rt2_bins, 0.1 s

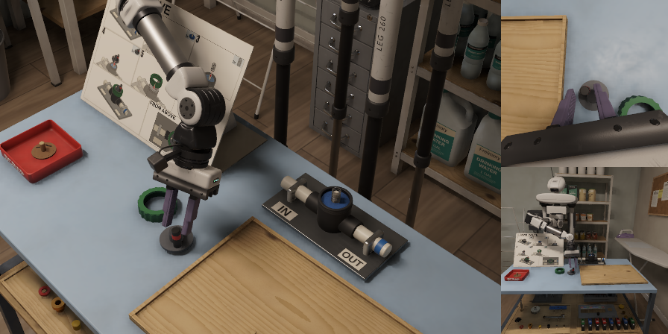R 758 186 67, 44 12 -89, 29 -96 1, 31. Base. Camera 1258 893 1018, -51 -52 -69, -71 70 -1

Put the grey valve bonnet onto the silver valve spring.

0 129 128 127 128 128 128 183 128 128 128
